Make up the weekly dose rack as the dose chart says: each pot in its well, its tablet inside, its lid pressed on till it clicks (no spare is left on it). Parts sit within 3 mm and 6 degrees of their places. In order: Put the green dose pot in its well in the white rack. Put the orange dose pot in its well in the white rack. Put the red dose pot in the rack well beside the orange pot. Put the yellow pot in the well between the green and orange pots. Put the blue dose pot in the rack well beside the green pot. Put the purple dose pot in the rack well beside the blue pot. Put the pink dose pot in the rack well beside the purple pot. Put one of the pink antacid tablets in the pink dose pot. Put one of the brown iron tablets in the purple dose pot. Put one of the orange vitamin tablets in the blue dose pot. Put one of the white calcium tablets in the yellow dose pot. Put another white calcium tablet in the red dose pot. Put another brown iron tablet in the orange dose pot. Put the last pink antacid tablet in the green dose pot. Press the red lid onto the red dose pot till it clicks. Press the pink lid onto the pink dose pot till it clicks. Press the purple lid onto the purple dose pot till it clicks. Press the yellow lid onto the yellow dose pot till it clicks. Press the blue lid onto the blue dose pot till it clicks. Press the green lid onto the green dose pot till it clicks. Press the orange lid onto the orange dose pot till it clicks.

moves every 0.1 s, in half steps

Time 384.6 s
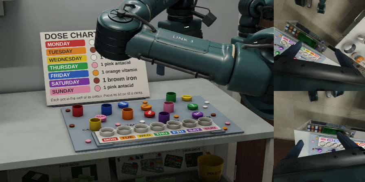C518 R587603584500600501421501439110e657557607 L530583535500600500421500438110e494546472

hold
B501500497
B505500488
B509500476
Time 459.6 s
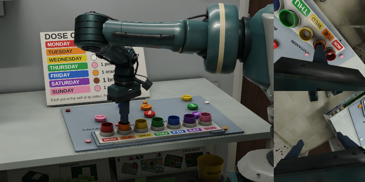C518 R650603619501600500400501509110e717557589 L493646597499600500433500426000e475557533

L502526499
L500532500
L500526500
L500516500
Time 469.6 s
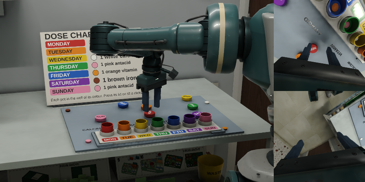C518 R650603619501600500400501509110e717557589 L516648634500600499433500426053e481570569

L491526563
L494516536
hold
hold
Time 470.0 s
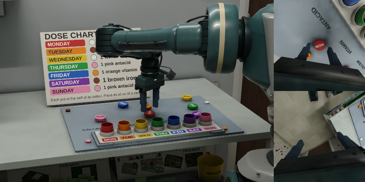C518 R650603619501600500400501509110e717557589 L515651640500600500433500426055e485573576

hold
L500514500
L500526500
L499524498
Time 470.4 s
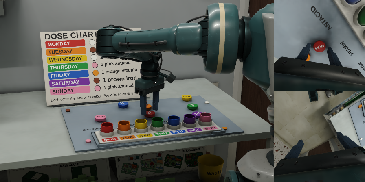C518 R650603619501600500400501509110e717557589 L515654640500600500433500426055e485574576

L500514500500500500479
L500508500
L502504499
L500502500
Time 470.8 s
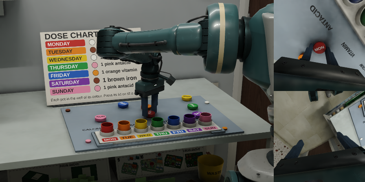C518 R650603619501600500400501509110e717557589 L515656640500600500433500426040e485575576

hold
hold
L500500500500500500493
L500500500500500500504
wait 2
L486482480
L469462460
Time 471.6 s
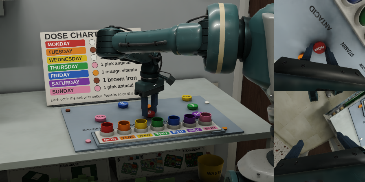C518 R650603619501600500400501509110e717557589 L514654638500600500433500426039e484574575

L453452442
L446456430
L439464422
L436474417
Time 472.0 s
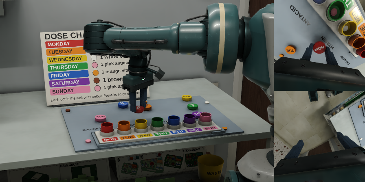C518 R650603619501600500400501509110e717557589 L504646626500600500433500426039e477566557

L435480415
L433484416
L433488416e497470406
L434492418e504478409
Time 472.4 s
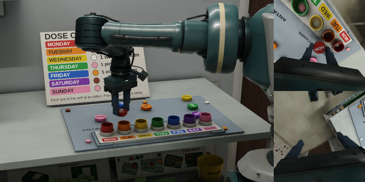C518 R650603619501600500400501509110e717557589 L488641605500600500433500426039e475559537

L445502428e508480428
L457512444
L474510469
hold
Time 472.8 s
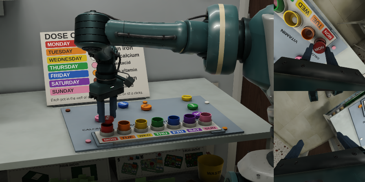C518 R650603619501600500400501509110e717557589 L479642593501600500433500426039e476555526

hold
hold
L500510500
L500520500
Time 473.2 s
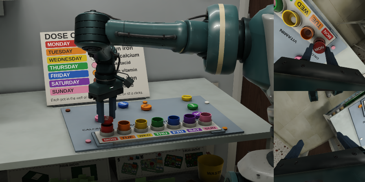C518 R650603619501600500400501509110e717557589 L479643593500600500433500426039e476555526

L500526500501500502500
L500524500
L499518498
L499516498
